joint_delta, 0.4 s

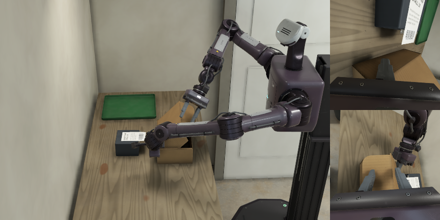R joints 120 34 -113 115 -35 -3 -107, 514 48 209, 42 57 -71, 85 4 53, 48. L joints 91 25 -115 52 -32 51 -35, 665 75 61, 3 -73 -68, 3 -68 73, 0. Torso joints 653. Base. Camera 555 1724 1241, 3 -86 -51, -100 -3 -1

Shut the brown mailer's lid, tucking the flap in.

R465488482477526479470500 L500499499498500502500501 B500500500
